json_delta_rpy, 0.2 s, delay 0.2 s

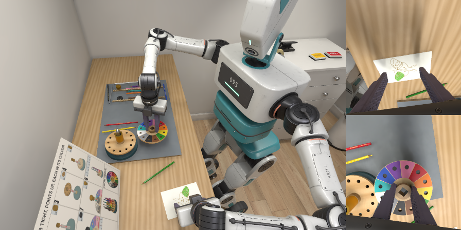R 463 -92 948, 0 0 -100, -81 58 0, 34. L 448 256 892, -6 -50 -87, 99 -12 0, 76. Base. Camera 622 487 1640, -29 -64 -71, -92 39 2

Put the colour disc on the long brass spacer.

{"right": {"position": {"x": 4.3, "y": -0.5, "z": 7.1}, "rotation": {"roll": 0.0, "pitch": 0.1, "yaw": -8.0}, "grip": 0.00}}
